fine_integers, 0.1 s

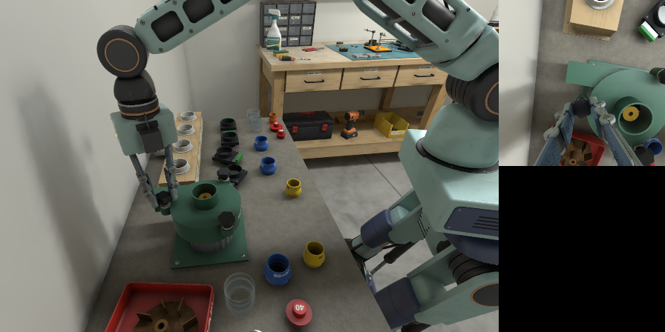R 630 182 147, 0 1 -100, -72 -69 -1, 29. Base. Camera 356 551 505, 18 -80 -57, -98 -21 -2
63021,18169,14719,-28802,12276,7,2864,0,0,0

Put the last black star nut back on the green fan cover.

62873,18154,14434,-25085,18787,152,0,3,-7,0
